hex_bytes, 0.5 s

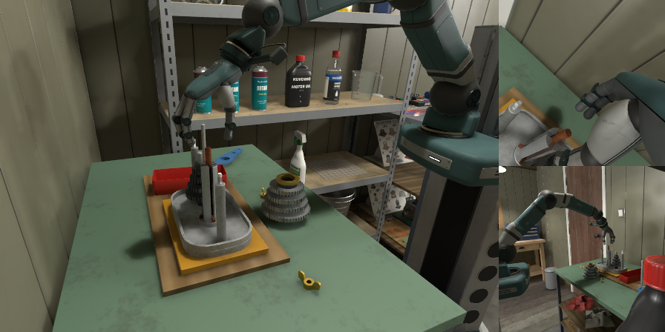R -75 164 547, 0 100 0, -92 0 -39, 58, tips 16 10 125, 23 84 125, 6 84 125. Camera 1176, 0 38 92, 100 -1 0

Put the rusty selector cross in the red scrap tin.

7F78079A5800800800B997FC8C780280073C8027FF736802
